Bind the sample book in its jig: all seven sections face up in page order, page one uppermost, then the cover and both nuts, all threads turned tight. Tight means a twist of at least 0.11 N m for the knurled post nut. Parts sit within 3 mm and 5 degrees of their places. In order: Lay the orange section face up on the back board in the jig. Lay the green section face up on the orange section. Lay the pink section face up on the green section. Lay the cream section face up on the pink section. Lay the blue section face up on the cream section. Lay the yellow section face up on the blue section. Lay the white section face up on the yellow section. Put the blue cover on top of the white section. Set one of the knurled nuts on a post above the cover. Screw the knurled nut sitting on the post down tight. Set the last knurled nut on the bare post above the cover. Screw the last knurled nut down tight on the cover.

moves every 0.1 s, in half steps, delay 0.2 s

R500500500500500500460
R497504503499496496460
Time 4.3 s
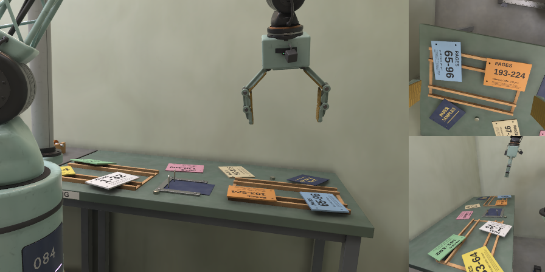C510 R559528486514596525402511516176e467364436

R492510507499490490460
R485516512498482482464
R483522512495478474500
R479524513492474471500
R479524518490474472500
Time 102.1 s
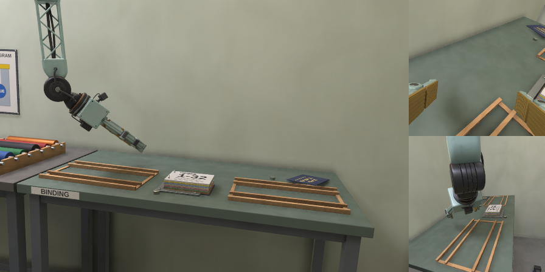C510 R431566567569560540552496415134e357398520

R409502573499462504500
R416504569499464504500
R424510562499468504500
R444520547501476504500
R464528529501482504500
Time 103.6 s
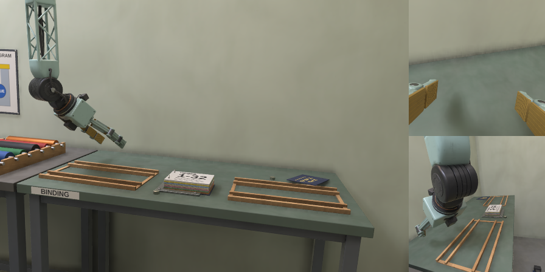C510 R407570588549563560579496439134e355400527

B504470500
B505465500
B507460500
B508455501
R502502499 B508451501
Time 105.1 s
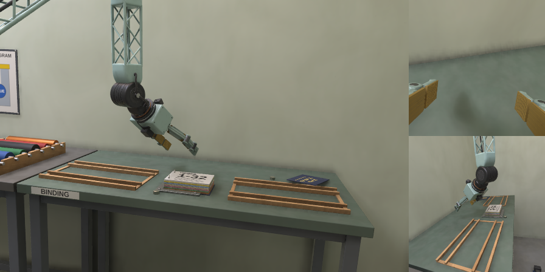C510 R486570573549563560579497439134e434400512

B512426500
B512427500
B512427501
B511428501
B511430500
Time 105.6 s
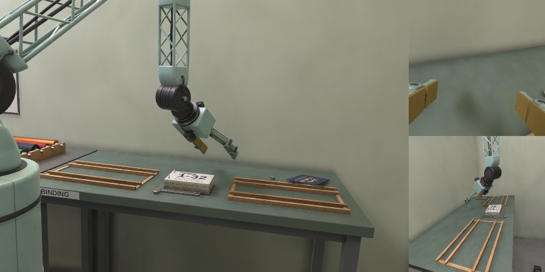C510 R524570566549563560579497439134e472400505

B511433500
B511435500
B510437501
B509440500
B509444500
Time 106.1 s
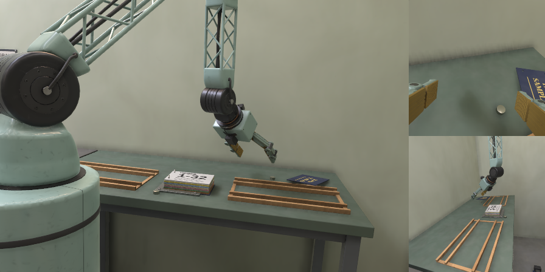C510 R559570560549563560580497439134e507400498

B509449500
B507453501
B506457500
B506461500
B506466500
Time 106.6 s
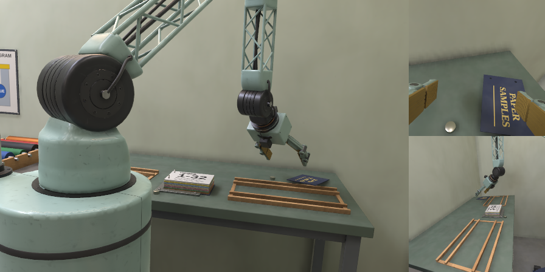C510 R585570555549563561580497440134e533400493

B505472500
B503477500
B502483500
B502488500
hold
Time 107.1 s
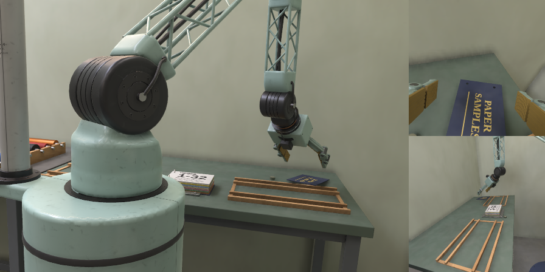C510 R599570552549563561580497440134e547400491

hold
hold
hold
hold
hold
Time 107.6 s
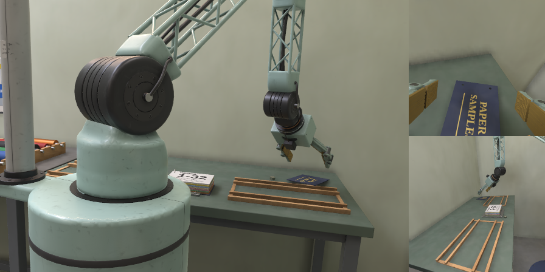C510 R600570552549563560579497439134e548400491

R506520504
R510542509
R513560513
R510558511
R506548504
R503536501
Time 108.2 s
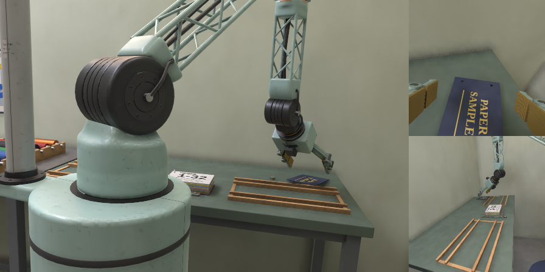C510 R602579554549563560580497439134e554409496

R499516498
R499506498500502500500
hold
hold
hold
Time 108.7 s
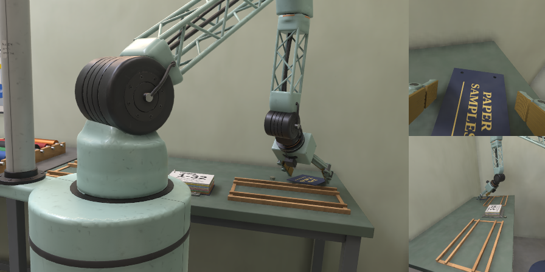C510 R602585554549563560579497439134e556414499

hold
hold
R499500503
hold
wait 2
R500500500500500500465
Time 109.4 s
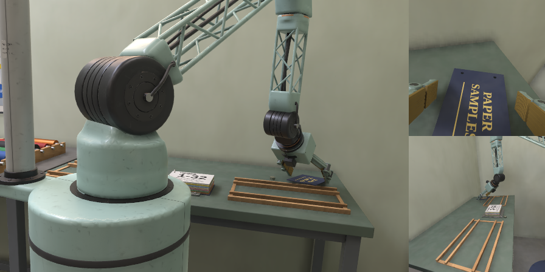C510 R602585554549563560579497439134e556414499

hold
hold
hold
hold
hold
R500494500
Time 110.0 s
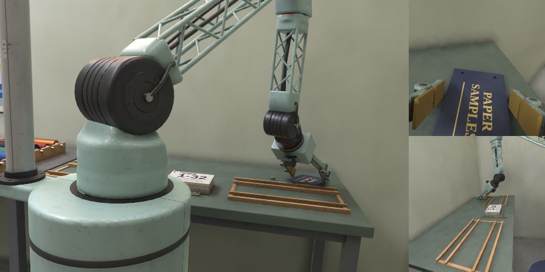C510 R602585554549563560579497439109e556414499

R500474500
R497446499500498500500
R488420496500494500500
R474406492500486500500
R453420486501474502500
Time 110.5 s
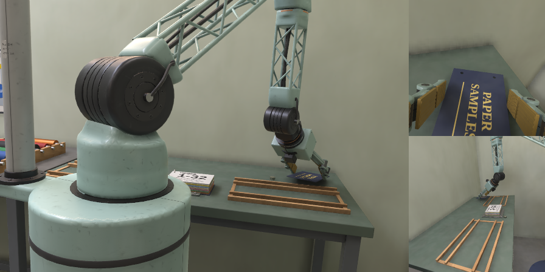C510 R602578554549563561579496439108e551405494

R435444482501466502500
R427470478503460503500
R423484480503458503500
R425490479504456505500
R425492479504456505500
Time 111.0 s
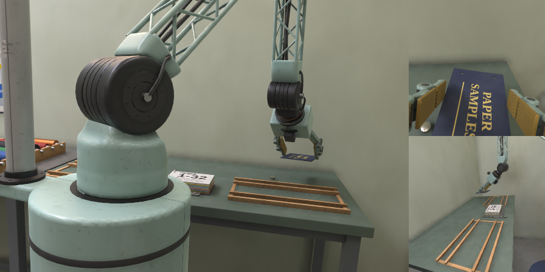C510 R587562550533563570592496460108e548391479

R425492477502456506500
R425494477502456506500
R423494478501456504500
R425492477503458503500
R423492480502458506500
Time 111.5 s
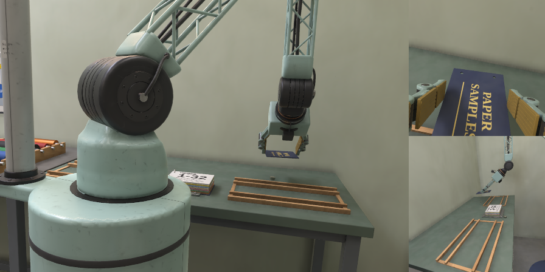C510 R568559544505563578600498495108e552389469

R425492477502458506500
R425492477501456504500
R425492477501456504500
R425492477501458504500
R425492477501458504500
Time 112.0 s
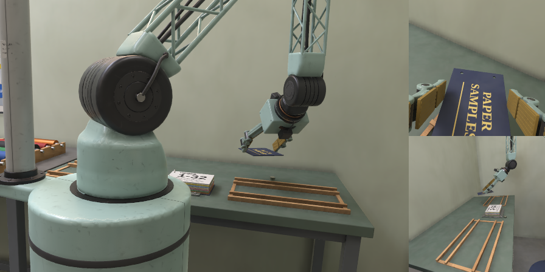C510 R549557539477561576595499530108e553388465

R423492478501458504500
R423492478499458504500
R425492477499458504500
R425492477501458504500
R425492477501458504500
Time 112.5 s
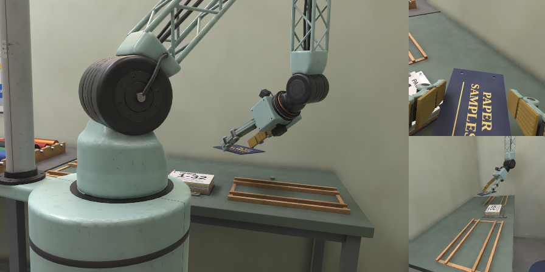C510 R529554533452561563579499561108e551387467

R424492475501458504500
R423492478499458504500
R423490478499458504500
R423492478501458504500
R426492477501460504500
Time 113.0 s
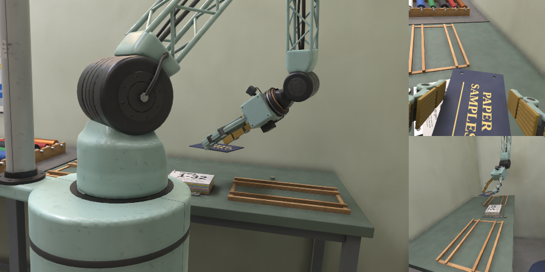C510 R510552527432560542553500585108e545387474

R433496478501464504500
R441500482499468504500
R455508486499476504500
R470514491501484502500
R485510494501492502500
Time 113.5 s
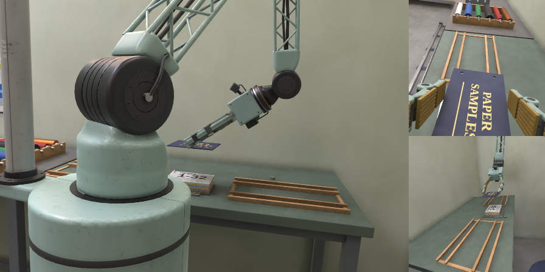C510 R493551521421558519523500597108e538388484

hold
hold
hold
R504522501
R510544499
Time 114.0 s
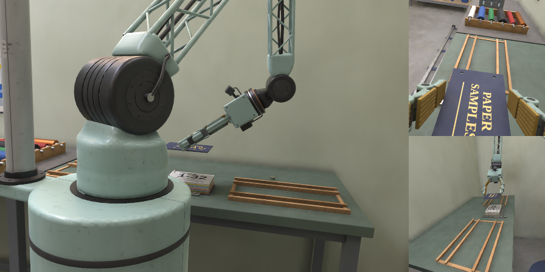C510 R490552520419557515518500598108e538389486

R515560499
R513562495502500499500
R511560496
R509556497
R508544497499502496500
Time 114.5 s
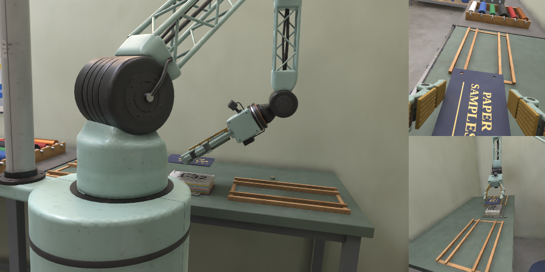C510 R493566520418556515518499598108e549402494

R504534499
R502520499
R501516502
R500514500
R500512500
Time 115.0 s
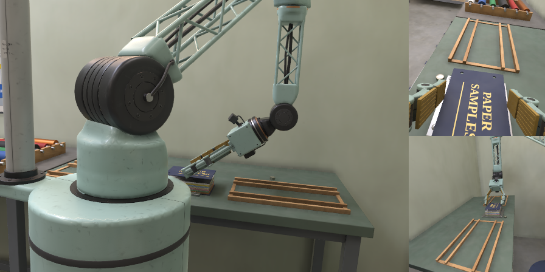C510 R494575520419557516519500598108e553409497

R500510500
R500510500
R500508500
hold
hold
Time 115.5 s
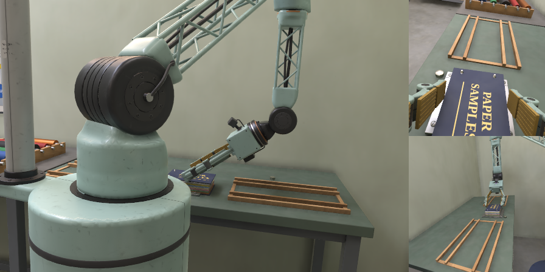C510 R494577520419557516519500598108e554412499

R500500500500500500523
hold
hold
hold
hold
hold
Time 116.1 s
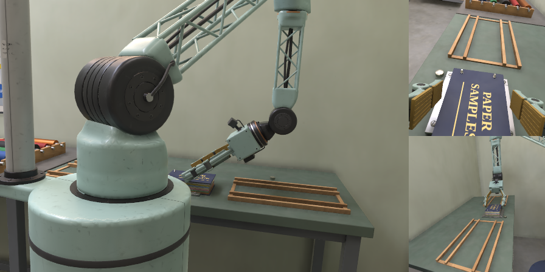C510 R494577520419557516519500598132e554412499

R502496499
R508476499
R514456497
R518446496
R516452497
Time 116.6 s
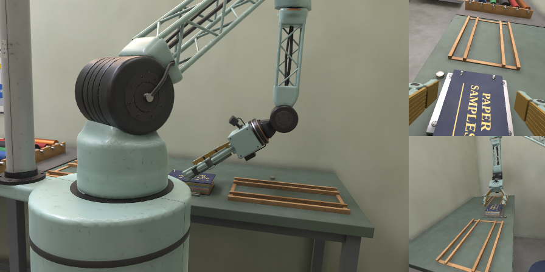C510 R495573519420557516519500598132e553407495

R510470499
hold
hold
hold
R512500498501508497460
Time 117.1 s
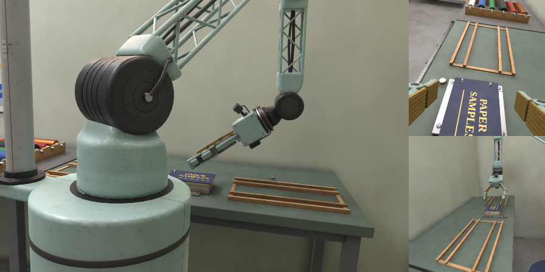C510 R498566519420557516519500598132e550401491

R526500495502518493460
R540500488501528489460
R549500489500534487460
R555500488501536485460
R559500486500534481460
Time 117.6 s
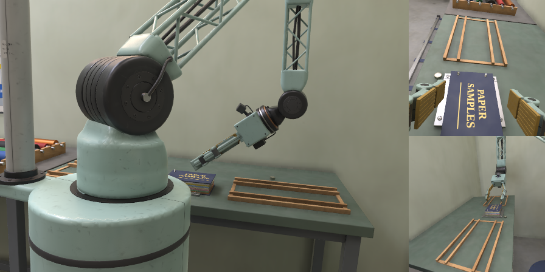C510 R505566518427562530536497593096e553397482

R561502486497534478460
R562500485494532477500
R564500484492530475500
R566502484491530474500
R569502480488528472500
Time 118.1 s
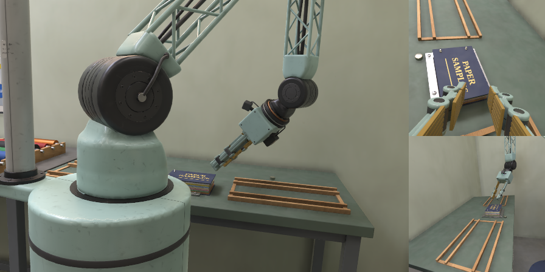C510 R521567514451573547561490579042e552387467

R571500478487528473500
R575500479486528471500
R576500476483526470500
R578502473480526471500
R581500472478526474500
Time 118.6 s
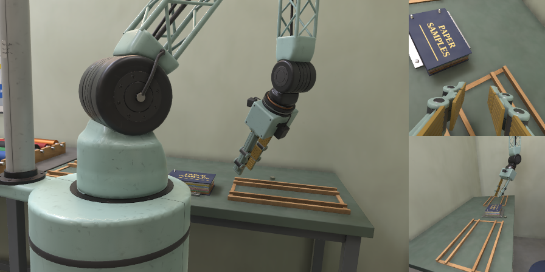C510 R540567508481586548575482563042e542378459

R583500470477528476500
R584498467475528477500
R581498466474528479500
R582498468475530483500
R578496467477530489500
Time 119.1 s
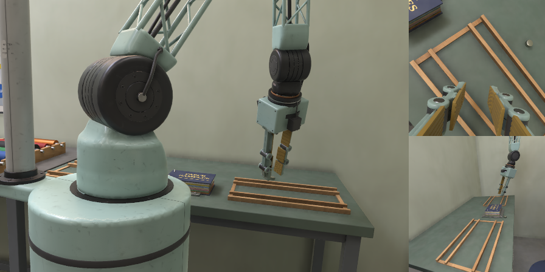C510 R561568499507594532585478548042e534373457

R576496468478530493500
R577492465479532494500
R578490467480534498500
R577488465484536503500
R575486466487536506500
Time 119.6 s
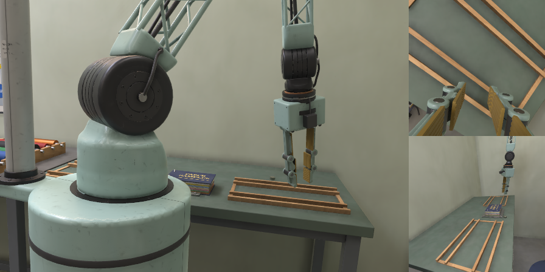C510 R579569489517598512594480526042e536374458

R574488462489540510500
R569494461492538513500
R557502463496534512500
R552508465499532511500
R540516474499528511500
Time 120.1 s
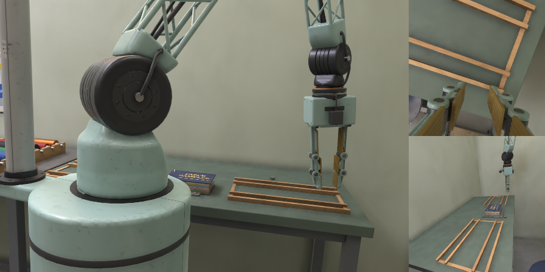C510 R595568480508600501600492496042e545377453

R528524482499520509500
R516522490500510506500
R507514496499504503500
hold
hold
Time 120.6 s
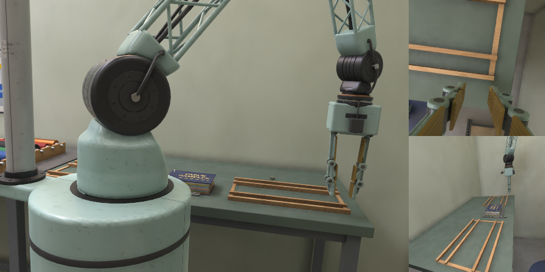C510 R602572475499600500598501480042e554383451

hold
B500502500
B499507500
B498514500
B497522500
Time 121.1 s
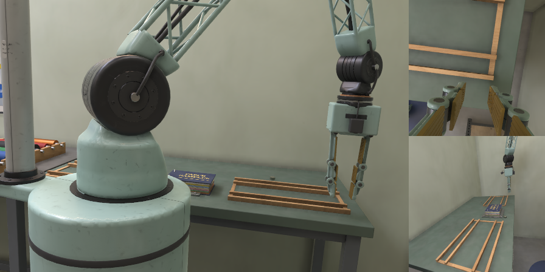C510 R601572476500600500598500480042e553383452

B495529500
B494536500
B494543500
B492549500
B491554500
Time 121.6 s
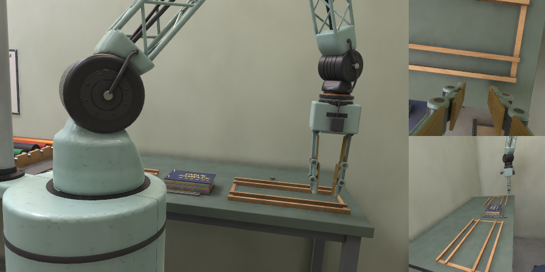C510 R585572479500600500598500480042e537383455

B491559500
B490563500
B489566500
B489568500
B489570501
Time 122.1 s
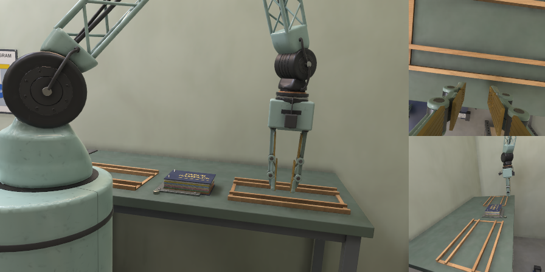C510 R554572484500600500598500480042e506383461

B489571501
B489571500
B489570500
B489569500
B490566500
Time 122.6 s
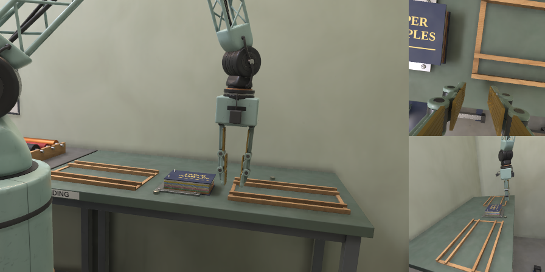C510 R518572491500600500598500481042e470383468

B490563500
R500500500 B491558500
B492554500
B492548500
B493543500
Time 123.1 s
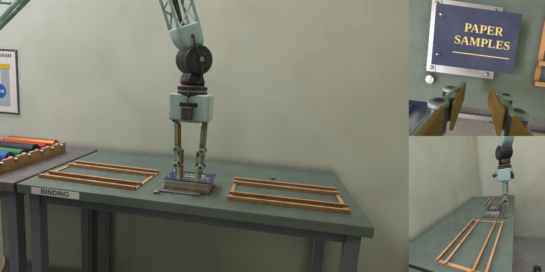C510 R486572498500600500598500481042e438382474

B495536500
B495529500
B496521500
B498514500
B499507500
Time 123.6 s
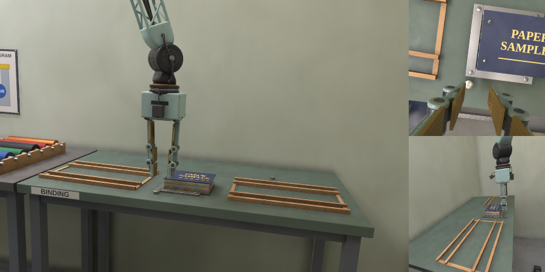C510 R468572500500600500598500481042e420382477

hold
hold
hold
hold
hold
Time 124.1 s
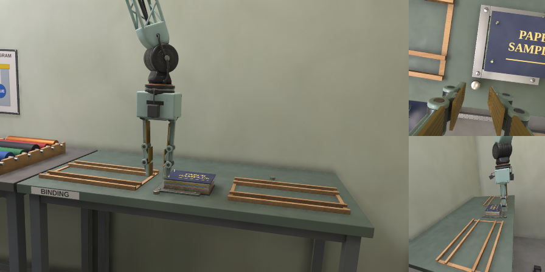C510 R467572501500600500598500481042e419382477

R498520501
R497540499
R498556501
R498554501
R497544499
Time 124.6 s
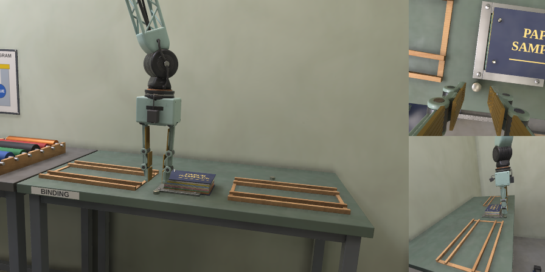C510 R466579501500600500598500481042e423387479

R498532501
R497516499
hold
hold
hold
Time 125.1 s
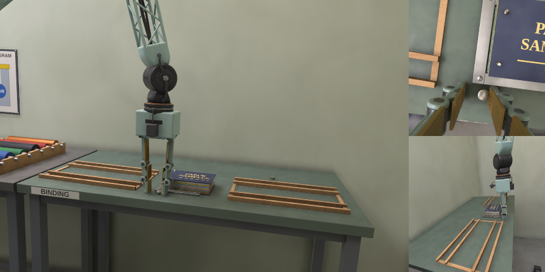C510 R466586501500600500598500481042e428392482

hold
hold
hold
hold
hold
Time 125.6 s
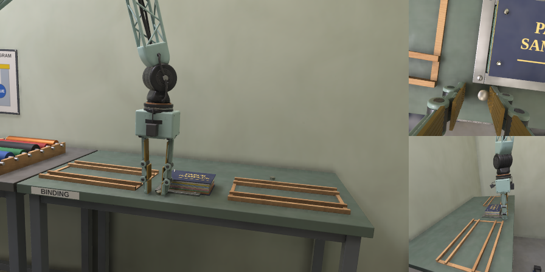C510 R466586501500600500598500481042e428392482

R500482500
R500460500
R500440500
R504434499
R509440497
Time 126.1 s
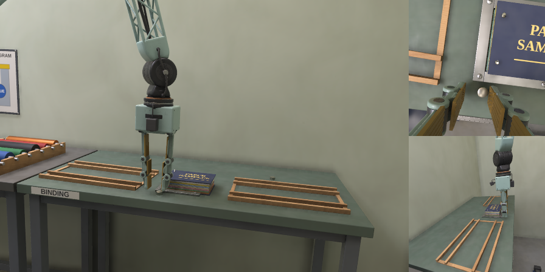C510 R466579501500600500598500481042e423387479

R513456495
R514490497
R510514499
hold
hold
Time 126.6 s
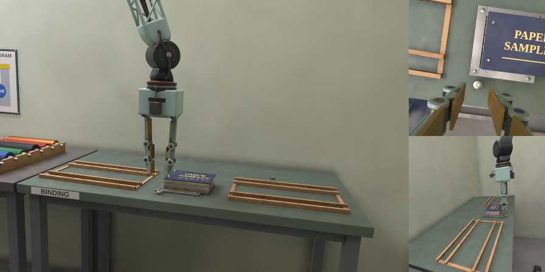C510 R469571500500600500598500481042e419382476

R500500500
R500502500
hold
hold
R500520500
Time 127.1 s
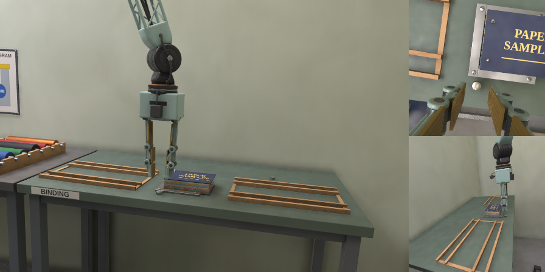C510 R469572500500600500598500481042e420383476

R500540500
R500556500
R500552500
R500544500
R500530500
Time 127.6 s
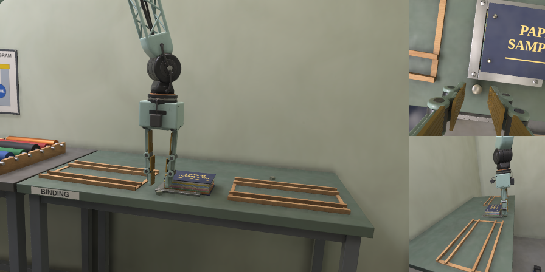C510 R469582500499600500598500481042e426389480

R500516500
R500504500
hold
hold
R500500500502500499471
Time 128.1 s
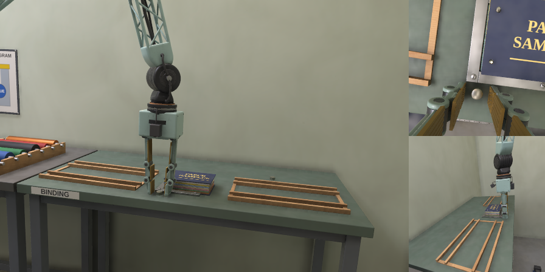C510 R469586500500600500598500481042e429392481

hold
hold
hold
hold
hold
